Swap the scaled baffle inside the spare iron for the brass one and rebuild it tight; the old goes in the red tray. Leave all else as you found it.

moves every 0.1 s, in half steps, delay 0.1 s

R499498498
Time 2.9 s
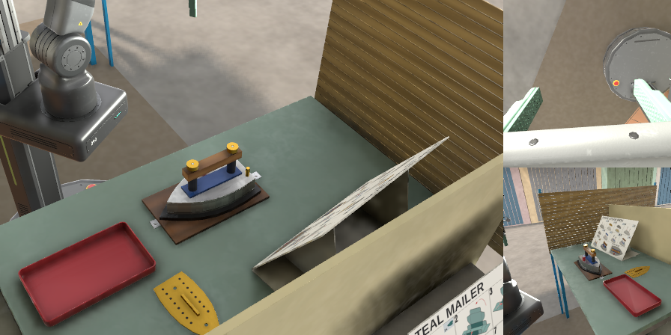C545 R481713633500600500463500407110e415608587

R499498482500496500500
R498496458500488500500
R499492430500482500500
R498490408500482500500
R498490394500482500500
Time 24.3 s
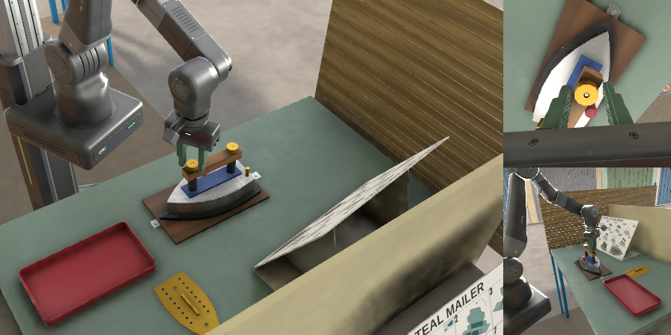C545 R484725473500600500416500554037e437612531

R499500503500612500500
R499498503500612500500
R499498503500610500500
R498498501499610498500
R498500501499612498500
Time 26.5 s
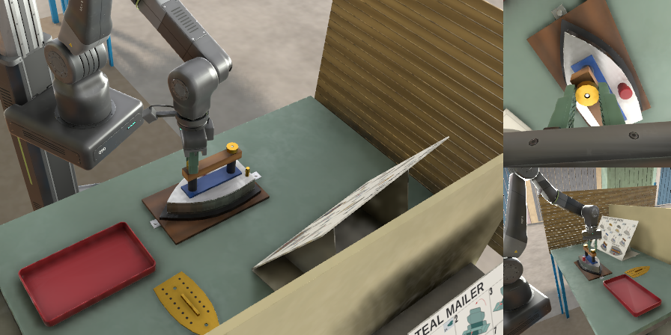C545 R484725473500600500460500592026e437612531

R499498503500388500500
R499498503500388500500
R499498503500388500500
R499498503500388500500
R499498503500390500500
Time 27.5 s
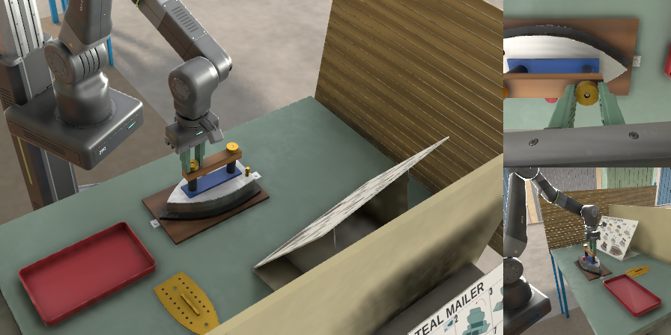C545 R484725473500600500439500421025e436612532

R496498502500388500500
R496498502500388500500
R496498502500388500500
R496498502500390500500
R498498501500390500500
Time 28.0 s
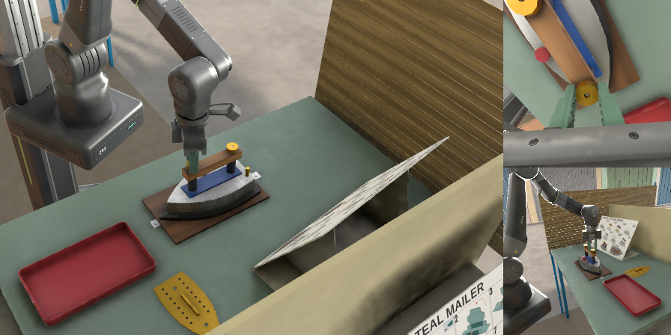C545 R484725473500600500538500407025e436612532

R498498501500388500500
R498498501500388500500
R498498501500390500500
R498498501500390500500
R498498501500388500500
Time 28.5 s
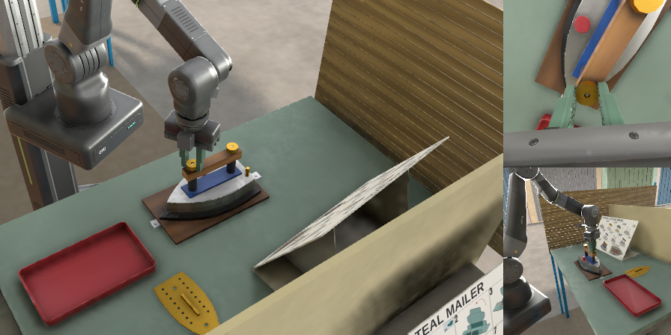C545 R484725473500600500599500485025e437612531

R498498501500388500500
R498498501499388498500
R498498501499414498500
R498498501500458500500
hold
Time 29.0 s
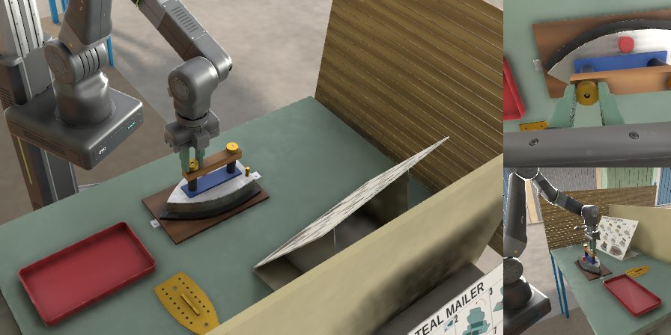C545 R484725473500600500579500561025e437612531

hold
R498498501500500500512
hold
hold
hold
R499498503500508500500
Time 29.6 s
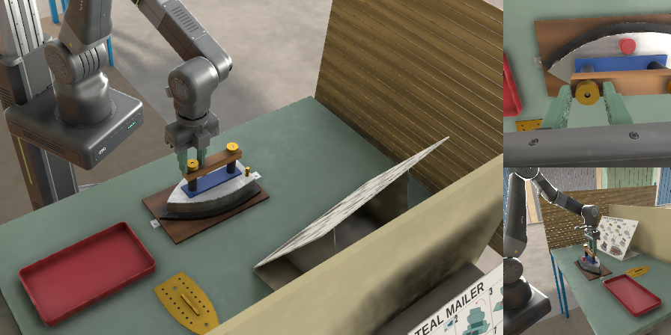C545 R484725473500600500579500562037e436612531

R499498503500546500500
R498498501500588500500
R498500501500608500500
R498500501500610500500
R499500503500610500500
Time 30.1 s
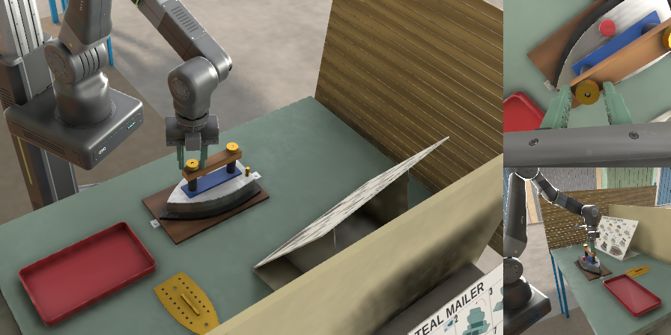C545 R484725473500600501600500492037e436612531

R499498503498612501500
R498498501498612501500
R498498501500610500500
R498500501500610500500
R498500501500610500500
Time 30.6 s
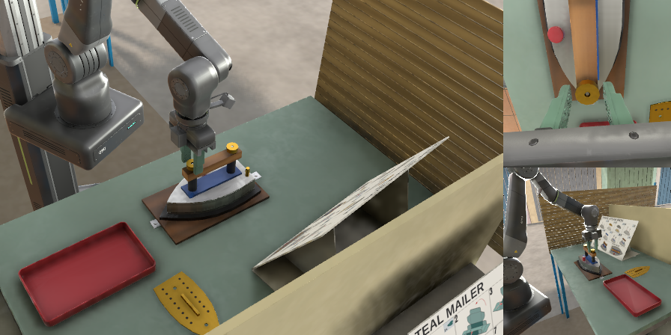C545 R484725473500600500544500410037e436612532

R499498503500612500500
R499498503500612500500
R498498501500610500500
R498500501500610500500
R498500501500612500500
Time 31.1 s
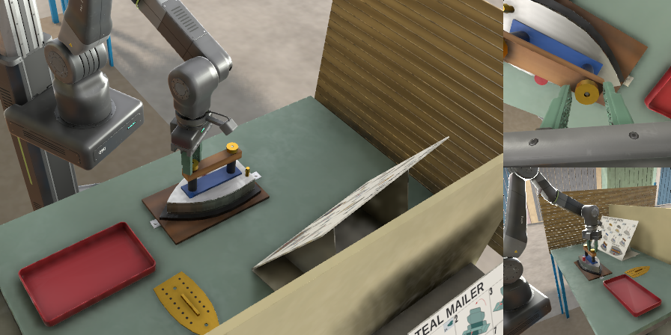C545 R484725473500600500445500417037e437612531

R499500503500612500500
R499498503500610500500
R498498501500610500500
R498498501500612500500
R498500501500612500500
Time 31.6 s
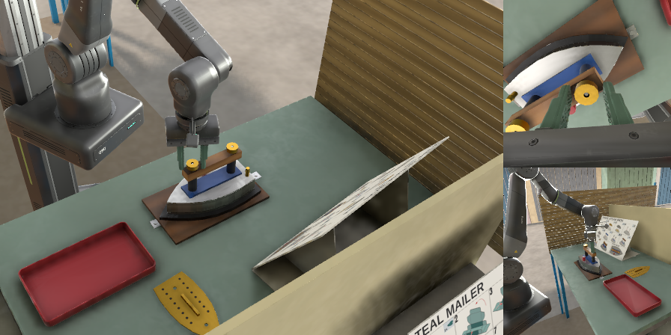C545 R483725473500600500400499506037e437612531

R501500502500610500500
R501500502498610501500
R499498503498612501500
R496498502499612498500
R498498501499610498500
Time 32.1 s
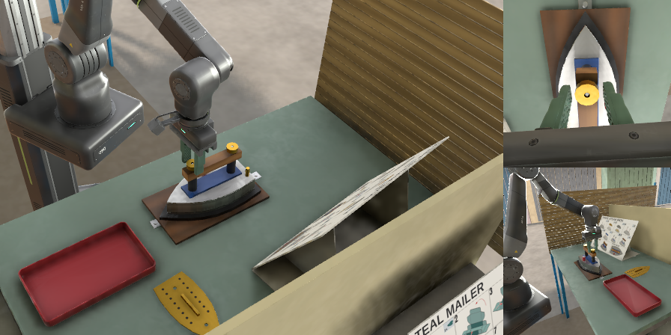C545 R484725473500600500454500589037e437612531

R498500501500610500500
R499500503500612500500
R498498501500604500500
R498498501500564500500
R498498501500524500500
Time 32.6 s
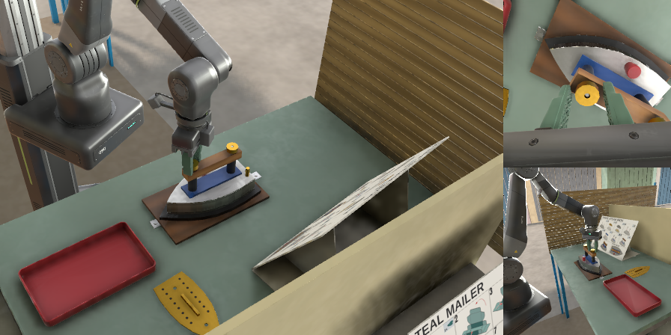C545 R484725473500600501541500591037e437612531

hold
hold
R499500503500498500463
hold
hold
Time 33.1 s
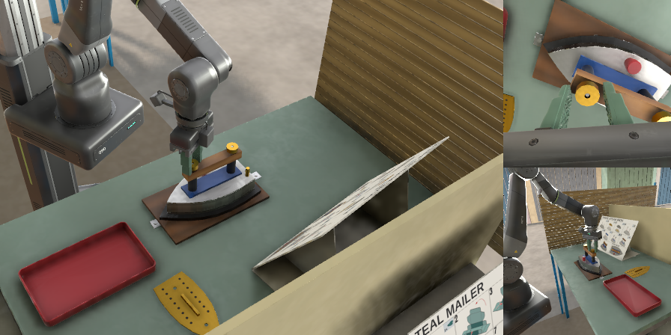C545 R484725473500600501542499591028e437612531

hold
R498498501500492500500
R498498501499454498500
R498498501499414498500
R498498501500394500500
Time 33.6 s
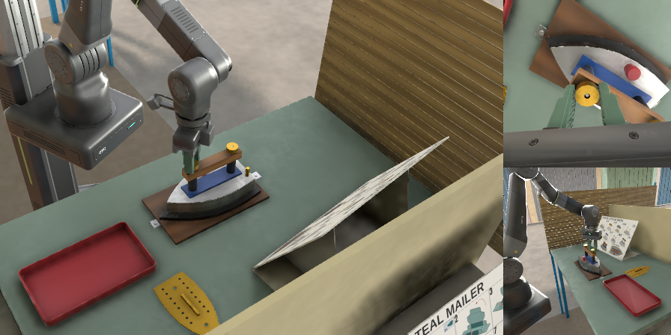C545 R484725473500600500510500599027e437612531

R498498501500388500500
R499498503500388500500
R499498503500390500500
R499498503500390500500
R499498503500388500500
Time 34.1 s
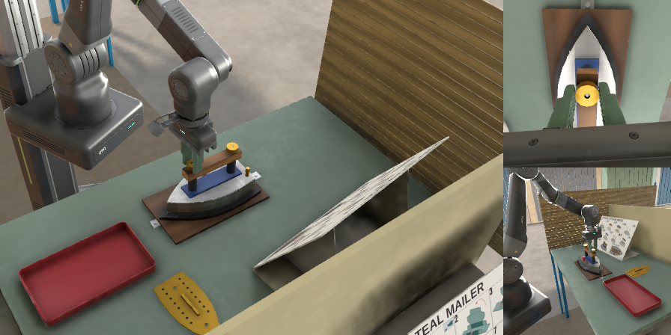C545 R484725473500600500420500560027e437612531

R499498503500388500500
R499498503500388500500
R499498503500388500500
R497498504500390500500
R497498504500390500500
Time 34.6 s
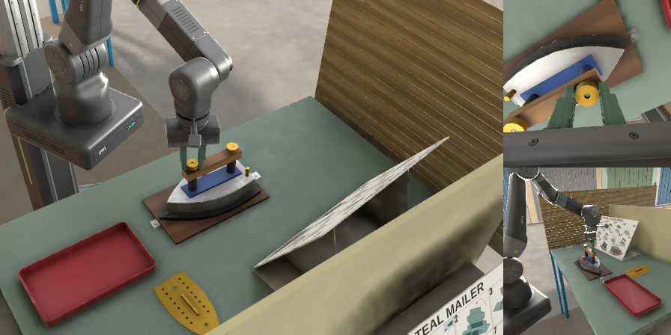C545 R484725473500600500408500461027e437612531

R496498502500388500500
R496498502500388500500
R496498502500390500500
R496498502500390500500
R496498502500388500500
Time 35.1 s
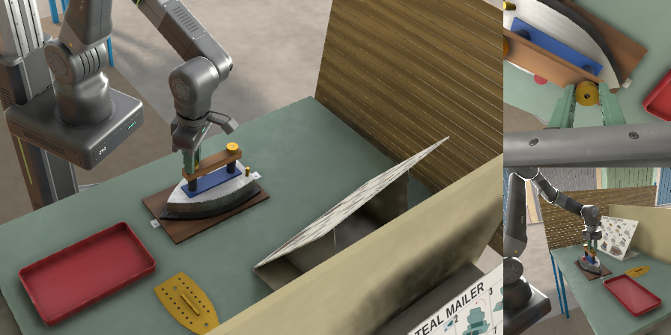C545 R484725473500600500487500401027e437612532

R496498502500388500500
R496498502500388500500
R496498502500390500500
R498498501500390500500
R498498501500388500500
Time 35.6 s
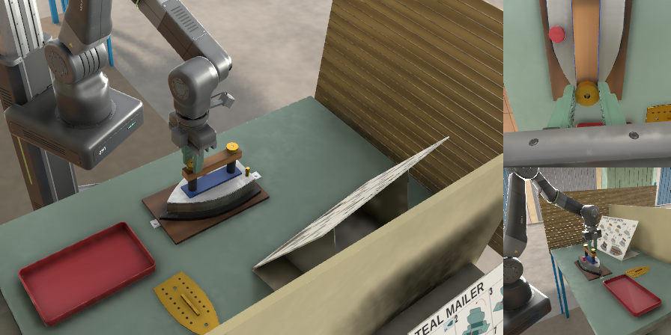C545 R484725473500600500579500438027e436612532

R498498501500388500500
R498498501500390500500
R498498501500390500500
R498498501500388500500
R498498501500396500500
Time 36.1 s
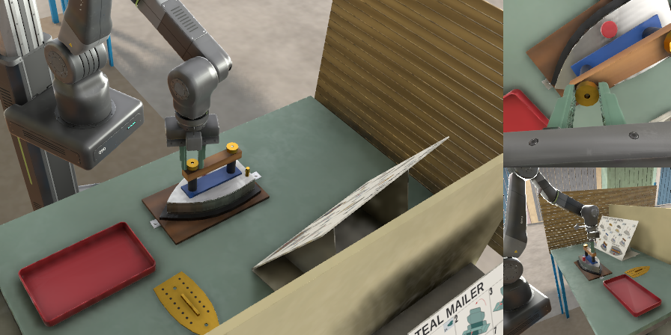C545 R484725473500600500593500537027e436612532

R498498501500434500500
hold
hold
hold
R498498501500500500510
hold
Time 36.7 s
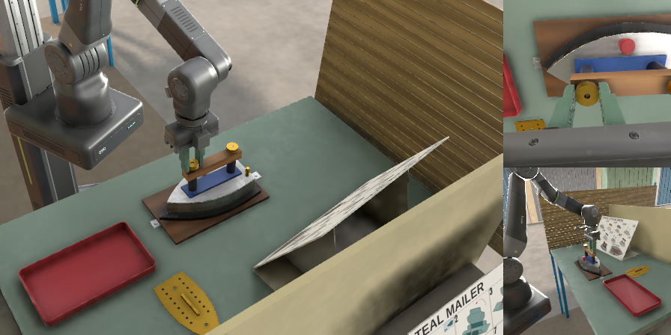C545 R484725473500600500579499562027e436612531

hold
hold
R498498501500524500500
R498498501500568500500
R499498503500600500500
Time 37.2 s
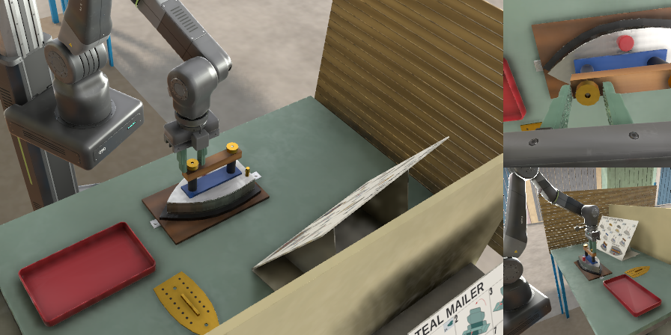C545 R484725473500600500591499542037e436612531

R499498503500610500500
R499500503500612500500
R498500501500612500500
R498498501500610500500
R498498501500610500500
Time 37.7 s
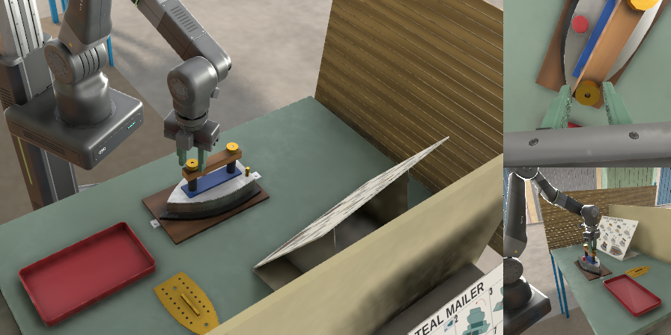C545 R484725473501600500583499444037e436612532

R499498503500612500500
R499500503501612502500
R498498501500612500500
R500498500500610500500
R498498501500610500500
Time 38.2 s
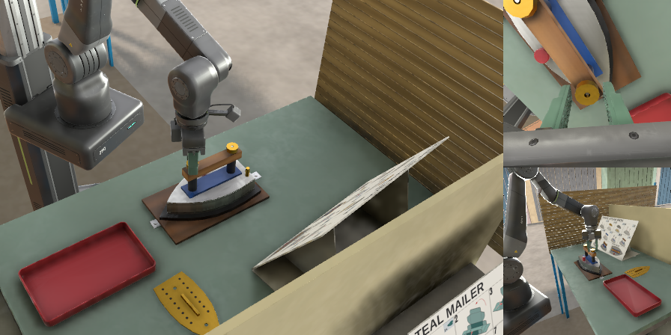C545 R484725473500600500493500400037e436612532

R498500501500612500500
R498500501500612500500
R499498503500610500500
R499498503500610500500
R498498501500612500500
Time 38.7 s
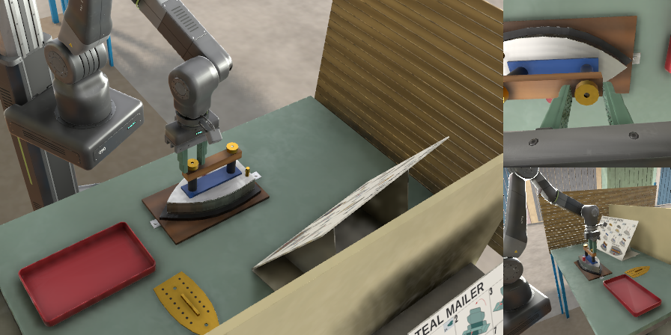C545 R484725473499600500411499455037e436612532

R498500501500612500500
R498500501499610498500
R499500503499610498500
R499498503500612500500
R499498503500612500500
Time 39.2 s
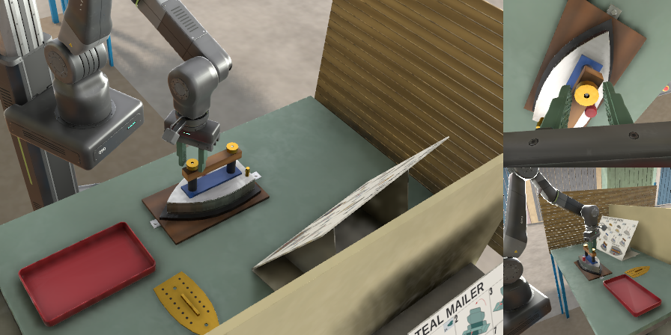C545 R484725473500600500416500554037e437612532

R498498501500612500500
R498498501500610500500
R498498501500610500500
R499500503500612500500
R499500503499612498500
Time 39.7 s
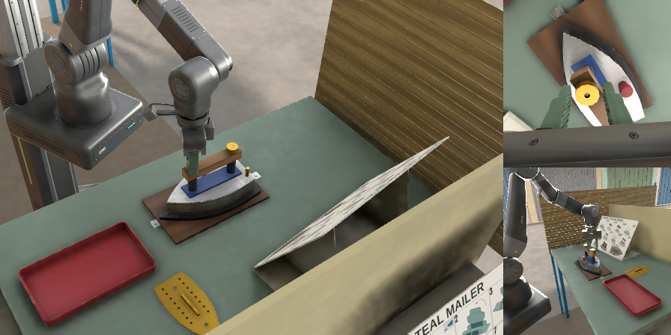C545 R484725473500600501505499600037e437612531

R498498501499586498500
R498498501500542500500
hold
hold
hold
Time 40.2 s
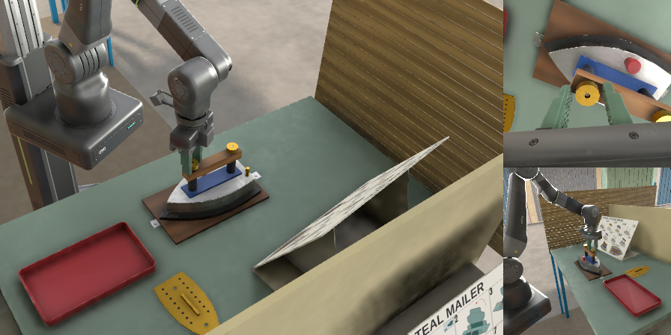C545 R484725473500600501543499590037e436612531

R498498501500500500463
hold
hold
hold
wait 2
R499498503500474500500
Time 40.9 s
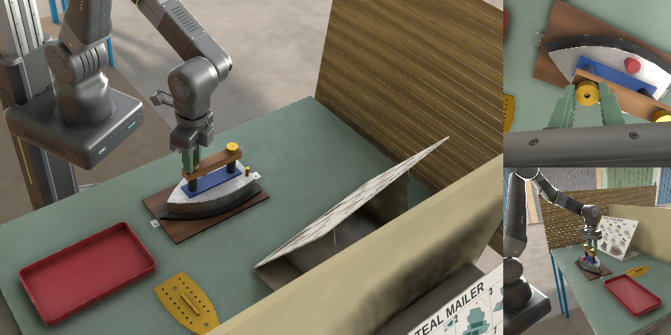C545 R484725473500600501543499590026e436612531

R499498503500430500500
R499498503500400500500
R499498503500392500500
R499498503500390500500
R499498503500388500500
